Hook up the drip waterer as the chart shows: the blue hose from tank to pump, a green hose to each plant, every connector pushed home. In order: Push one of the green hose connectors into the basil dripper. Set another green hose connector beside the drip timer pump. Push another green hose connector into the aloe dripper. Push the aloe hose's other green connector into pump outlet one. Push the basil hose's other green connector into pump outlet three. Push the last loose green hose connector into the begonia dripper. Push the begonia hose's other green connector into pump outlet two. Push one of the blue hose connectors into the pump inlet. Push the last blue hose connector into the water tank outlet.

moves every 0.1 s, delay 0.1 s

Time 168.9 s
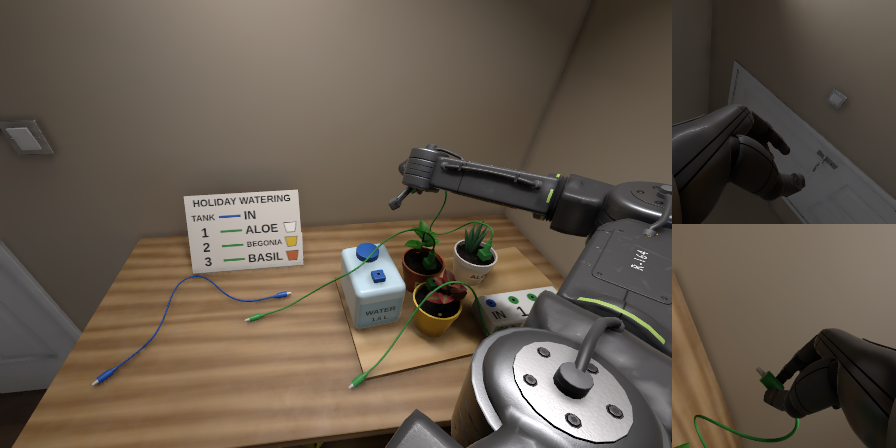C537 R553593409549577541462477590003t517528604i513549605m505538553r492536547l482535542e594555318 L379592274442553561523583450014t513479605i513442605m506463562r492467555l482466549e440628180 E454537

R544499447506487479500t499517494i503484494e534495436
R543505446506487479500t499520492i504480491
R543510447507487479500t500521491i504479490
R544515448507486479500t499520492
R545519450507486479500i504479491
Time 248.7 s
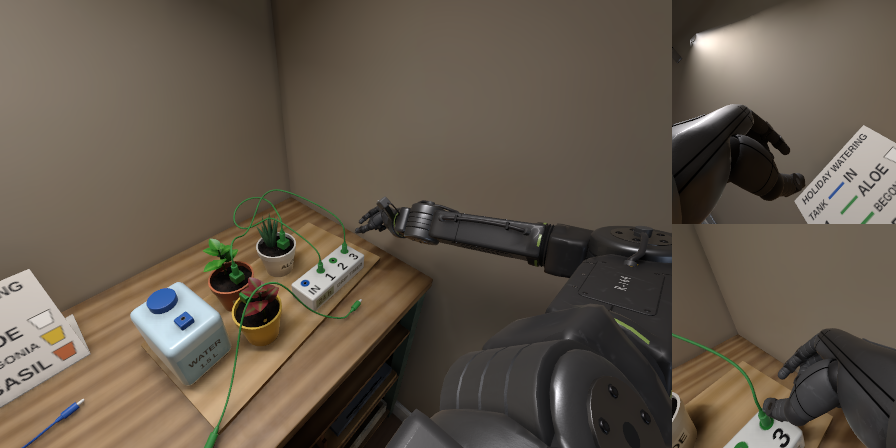C537 R517612401427565521528500596015t513520604i513558605m505536562r492534556l482532550e594568317 L379592274442553561523583450014t513479605i513442605m506463562r492467555l482466549e440628180 E454537

R500464498e502510494
R500480498e501505497
hold
hold
hold
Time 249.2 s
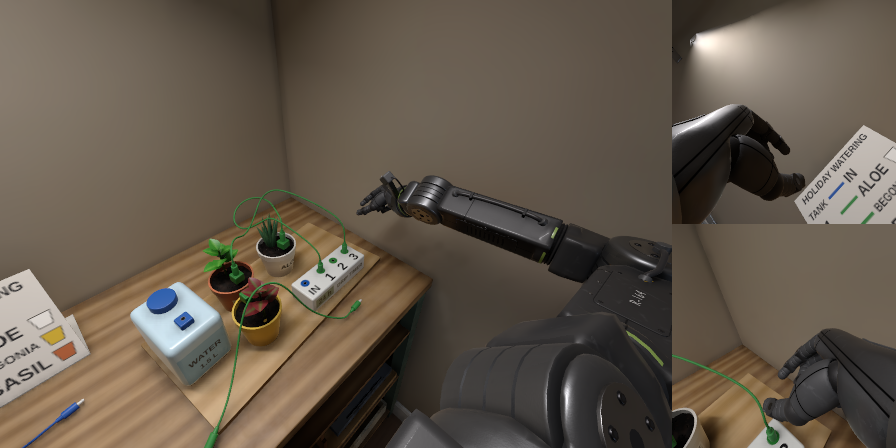C537 R517601401427565521527500596015t513520604i513558605m505536562r492534556l482532550e595571315 L379592274442553561523583450014t513479605i513442605m506463562r492467555l482466549e440628180 E454537

hold
Le505502505
Le512506513
Le520508521
L501500499501501499500e521508523
L504502499503505495500e510503508
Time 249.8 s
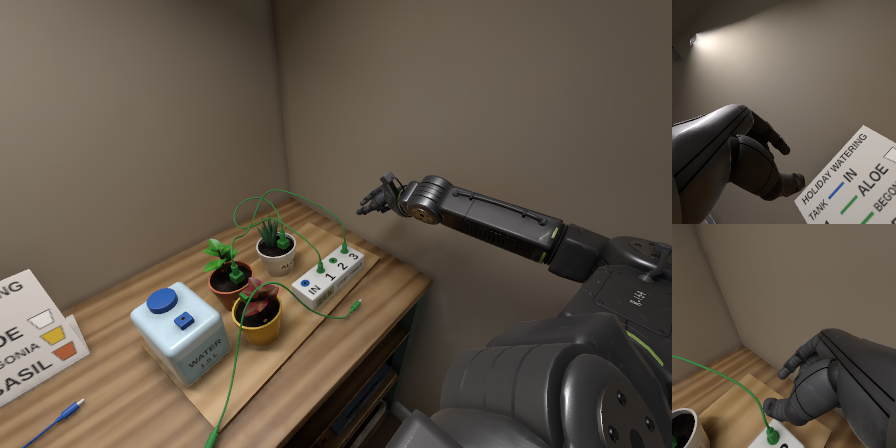C537 R517601401427565521527500596015t513520604i513558605m505536562r492534556l482532550e595571315 L379592274442553561523583450014t513479605i513442605m506463562r492467555l482466549e443629183 E454537

L507505500506510490500e498498491
L509507500509514486500e488494478
L510509501510516484500
L511510501509517483500
L512509502508518483500
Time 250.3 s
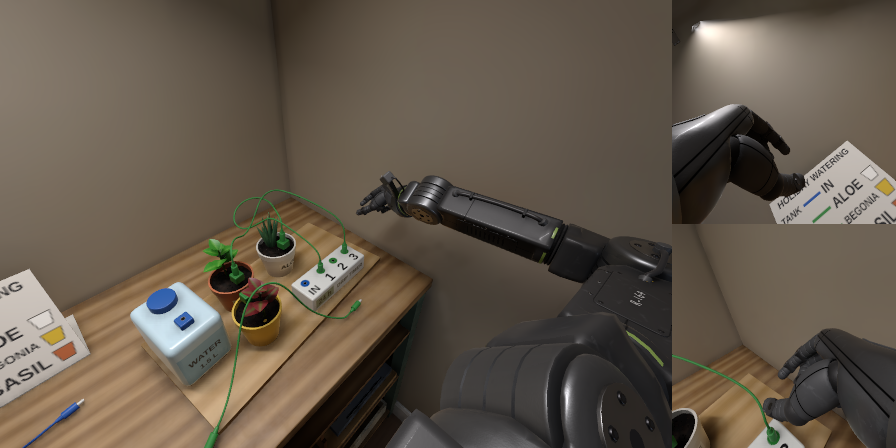C537 R517601401426565521527500596015t513520604i513558605m505536562r492534556l482532550e595571315 L382594275460554574529584454014t513479605i513442605m506463562r492467555l482466549e443629181 E454537

L512509502506519483500
L512509503505519483500
L512510503504520483500
L512510503503520483500e460468472
L511511503501520483500e463470479
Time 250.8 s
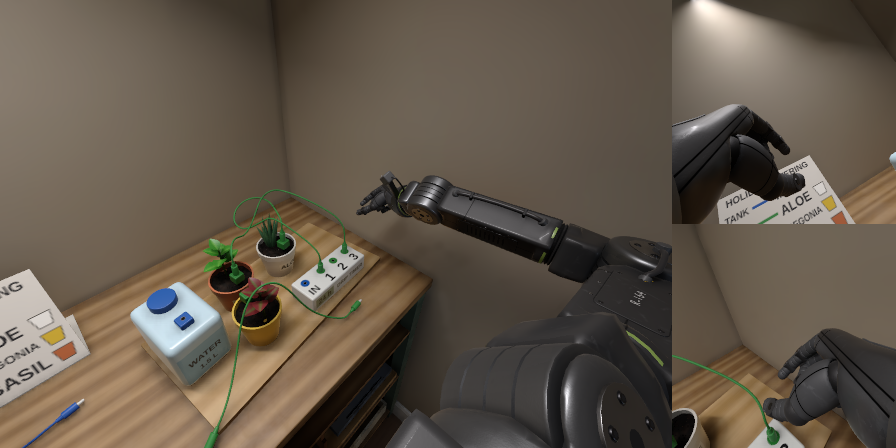C537 R517601401426565521527500596015t513520604i513558605m505536562r492534556l482532550e595571315 L389598278494553584535580452014t513479605i513442605m506463562r492467555l482466549e431621168 E454537

L511511503500520484500
L512511504499520484500
L514509505498521485500
L515509505496521486500
L516509506494521487500
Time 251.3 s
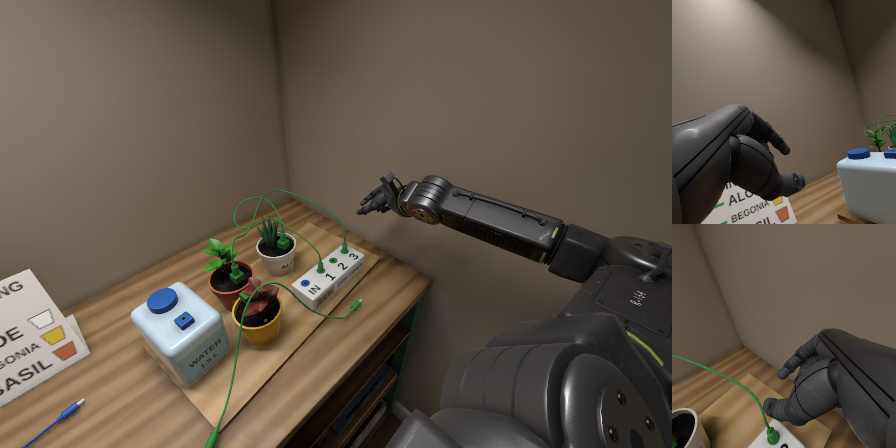C537 R517601401427565521527500596015t513520604i513558605m505536562r492534556l482532550e596571315 L395603280529552580537571441014t513479605i513442605m506463562r492467555l482466549e421614165 E454537

L516510506492521487500
L516511507489521488500
L516511507487520490500
L517511507485519491500
L518511507484518493500
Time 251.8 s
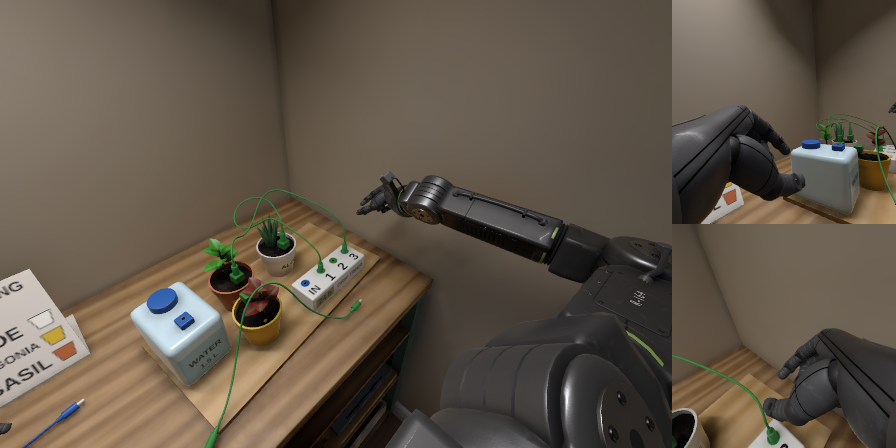C537 R517601401427565521527500596015t513520604i513558605m505536562r492534556l482532550e596571314 L402608282559553561529556422014t513479605i513442605m506463562r492467555l482466549e416613173 E454537

L518512508482517494500
L518512508480516496500
L519512508479514498500
L520512508477512500500
L520512508477510502500e479481523
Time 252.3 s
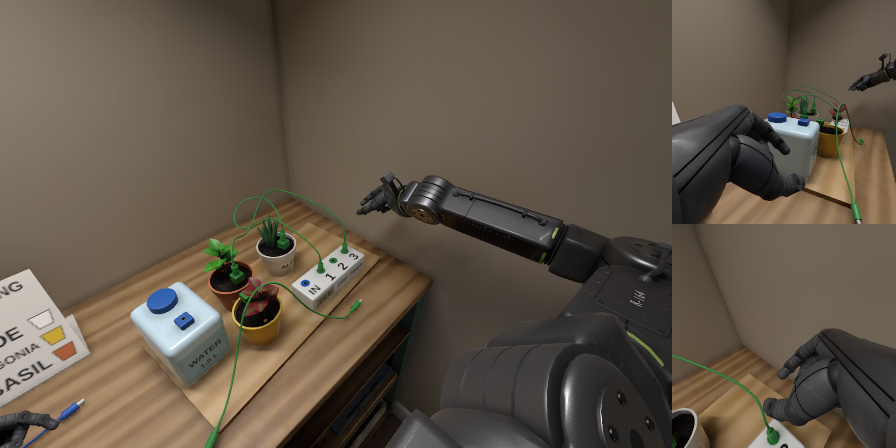C537 R517601401427565521527500596015t513520604i513558605m505536562r492534556l482532550e596571314 L410613285574560530512532406014t513479605i513442605m506463562r492467555l482466549e407608181 E454537

L520511508476508504500e480480524
L520511508476506506500
L520511508476503508500
L520511508476501509500
L520511508477498510500e489484526
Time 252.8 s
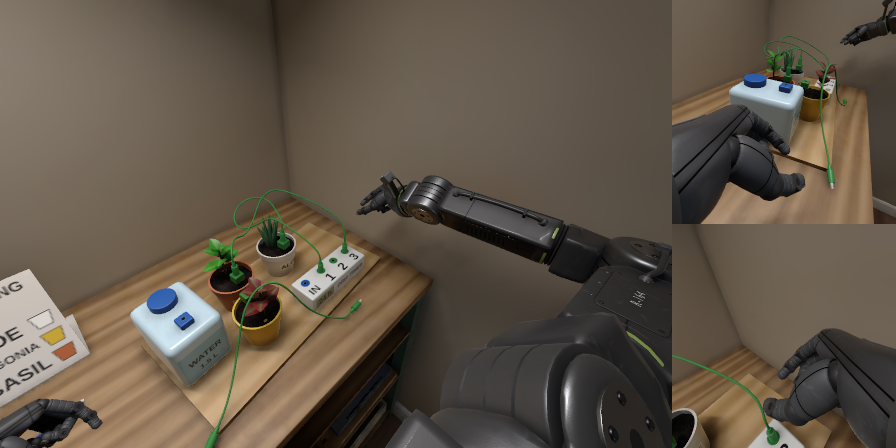C537 R517601400427565521527500596015t513520604i513558605m505536562r492534556l482532550e596571314 L419618288571570501502499400014t513479605i513442605m506463562r492467555l482466549e400601191 E454537

L520511507477496511500e487478526
L520510507478495513500e485473525
L519510506480493514500e484468527
L519510506481491515500e486467529
L518510505482490515500e488466530
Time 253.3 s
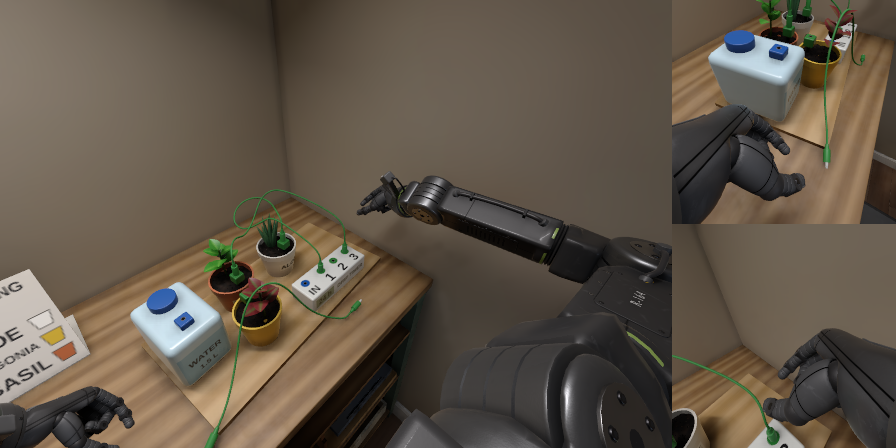C537 R517601400427565521527500596015t513520604i513558605m505536562r492534556l482532550e596571314 L426623291560578482511469405014t513479605i513442605m506463562r492467555l482466549e395593201 E454537

L518510505484488516500e491465533
L518509505485487517500e495465537
L517509505486486517500e498465538
L517509505488485517500e502465540
L516509504489485517500e505464541
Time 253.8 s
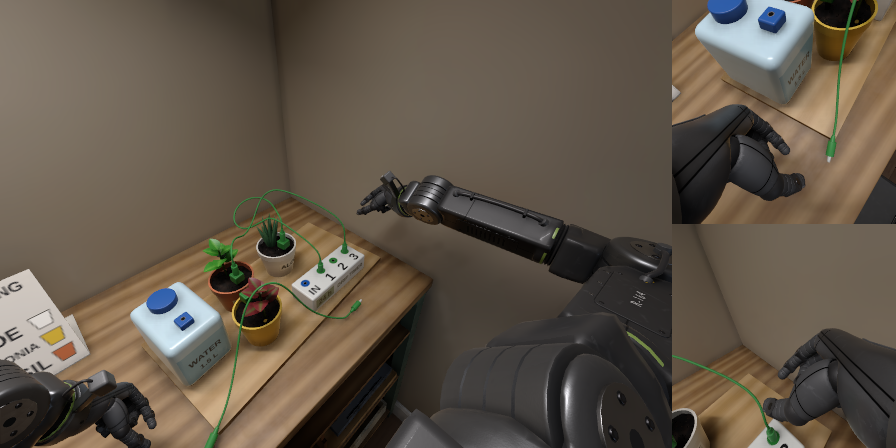C537 R517601400427565521527500596015t513520604i513558605m505536562r492534556l482532550e596571314 L433628293546584472534454418014t513479605i513442605m506463562r492467555l482466549e392579214 E454537

L516509504491484518500e510464544
L515509503492483518500e514464545
L515509503493483518500e519466546
L515509503494482518500e525465548
L514510503495482518500e531468549
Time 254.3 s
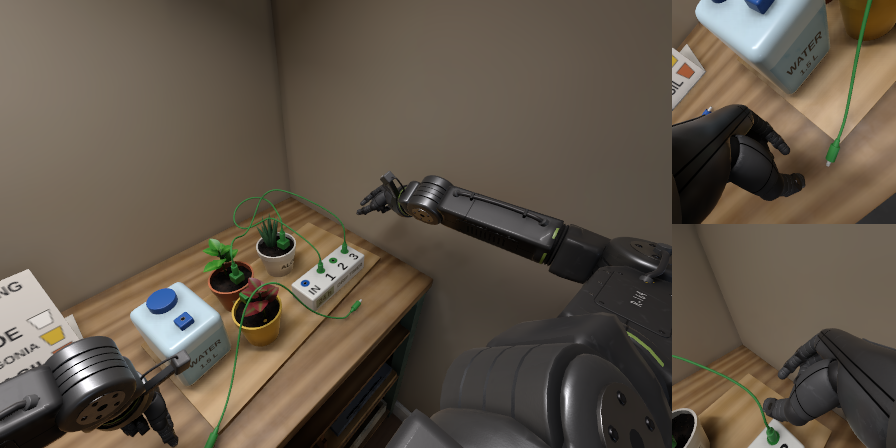C538 R517601400427565521527500596015t513520604i513558605m505536562r492534556l482532550e596571314 L439632295532590470562456435014t513479605i513442605m506463562r492467555l482466549e395565231 E454537

L513510503496482519500e534470547
L513511503498482518500e538474544
L511513502499484517500e538482539
L510515502500487514500e533497531
L507512500500491510500e521505519
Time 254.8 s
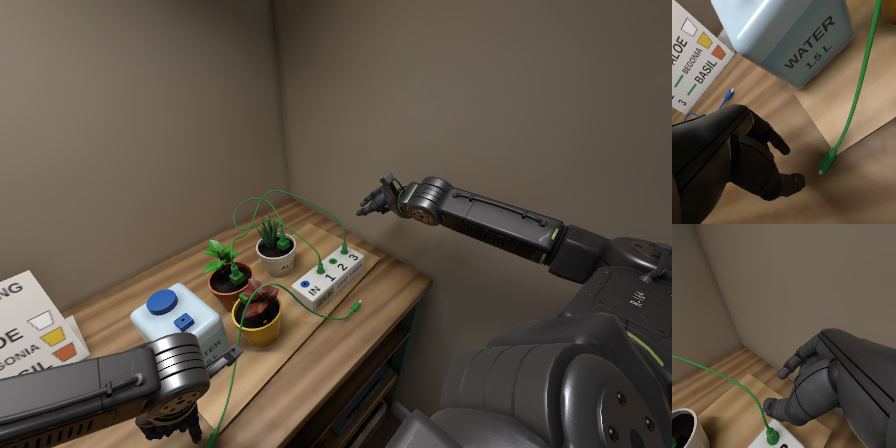C538 R517602400427565521527500596015t513520604i513558605m505536562r492534556l482532550e595571314 L444638296517594472585472455014t513479605i513442605m506463562r492467555l482466549e408554249 E454537

hold
L501502499
hold
L500500499
hold
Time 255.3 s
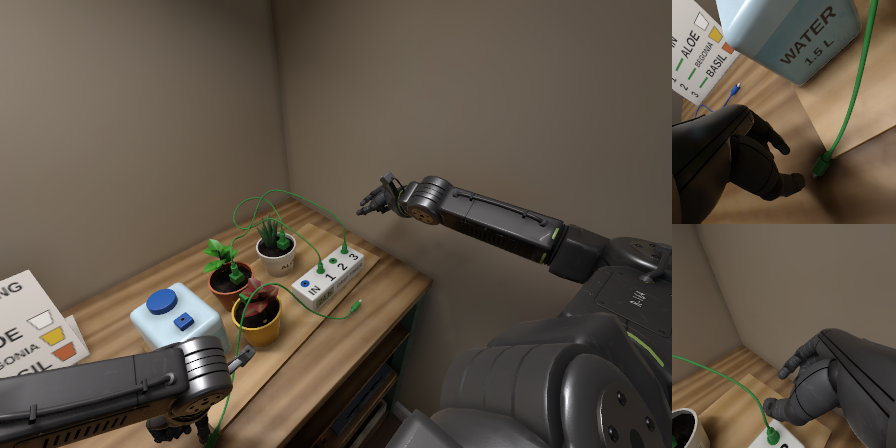C538 R517601400427565521527500596015t513520604i513558605m505536562r492534556l482532550e596571314 L445640297512595472589477460014t513479605i513442605m506463562r492467555l482466549e413555253 E454537

L502505499501500499500
L505513499502499498500e499515499
Re499500501 L507519499503498498500e501521501
L507519500e503522501
L506516502e506519503
L506515502
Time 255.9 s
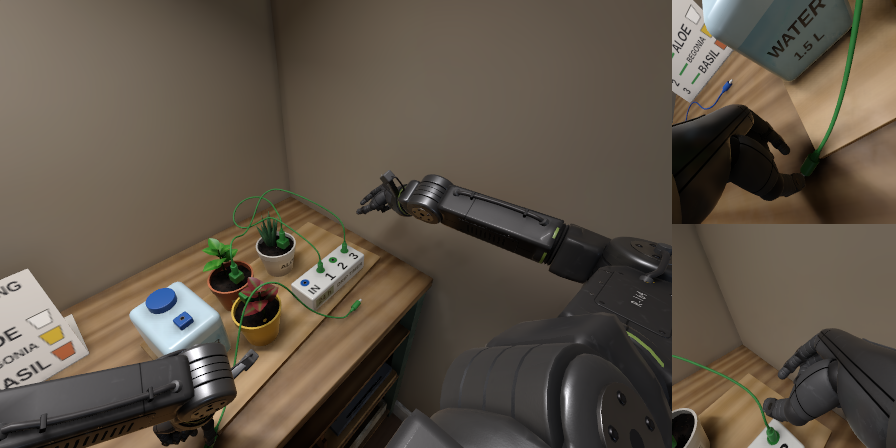C538 R517601400426565521527500596015t513520604i513558605m505536562r492534556l482532550e596571314 L447645297514596475589477461014t513479605i513442605m506463562r492467555l482466549e413560253 E454537

L505513502
R500499498 L504510501
L503506500
hold
hold
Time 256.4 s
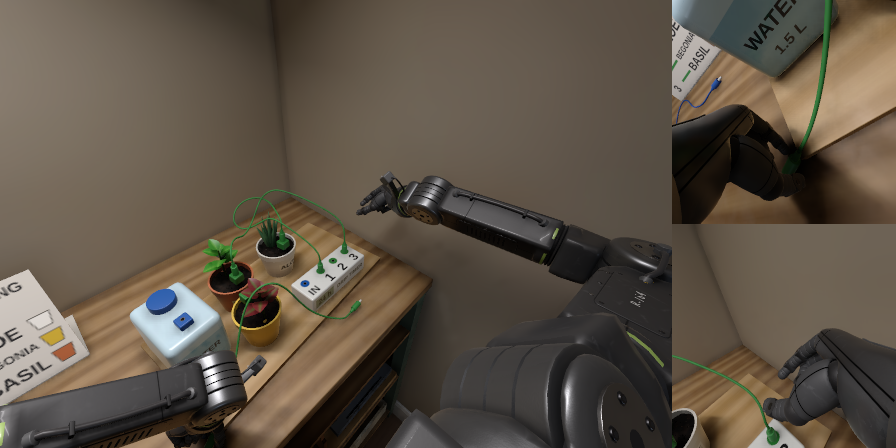C538 R517601400426565521527500596015t513520604i513558605m505536562r492534556l482532550e595571314 L449650298514596475589477461014t513479605i513442605m506463562r492467555l482466549e415565254 E454537

hold
Lt500494500i500505500l501501501
hold
Li500505500
Lt499495500i500505500
Li500505500
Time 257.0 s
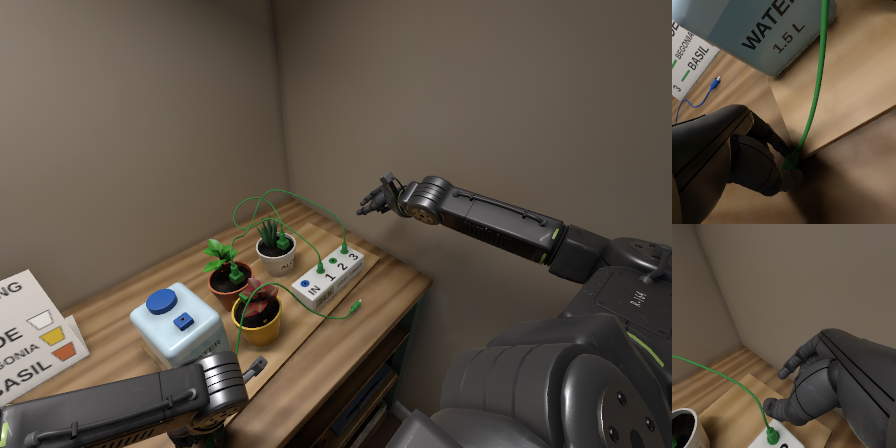C538 R517601400426565521527500596015t513520604i513558605m505536562r492534556l482532550e595571314 L449650298514596475589477461007t513474605i513446605m506463562r492467555l482467550e416565254 E454537

Lt500493498i501507498l500500499
Lt502482493i503517493m500500498r500500498l500500498
Lt503475489i504523489m500500497
L500498498t503478490i504521490r500500497l501500498
L499496498t503476489i504523489m500500497l501500498
